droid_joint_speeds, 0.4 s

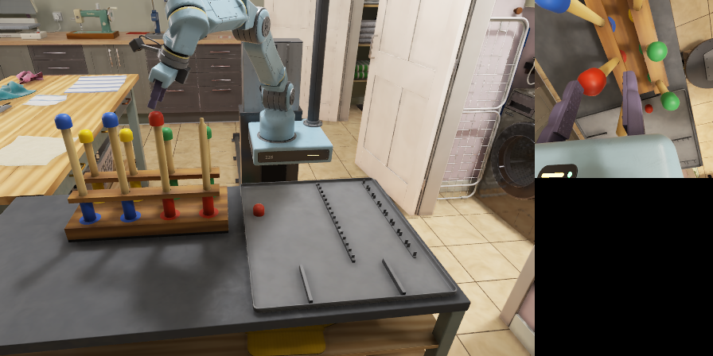R joints 26 39 -6 50 -51 98 -139, 583 -372 1220, -7 -43 -90, -99 16 0, 47. Torso joints 548. Base. Camera 1456 -220 1478, -86 11 -49, 12 99 1

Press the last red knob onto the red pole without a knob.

[-0.04, -0.15, 0.01, 0.25, 0.01, -0.10, 0.11, 0.35, 0.000, 0.000, 0.000, 0.000]
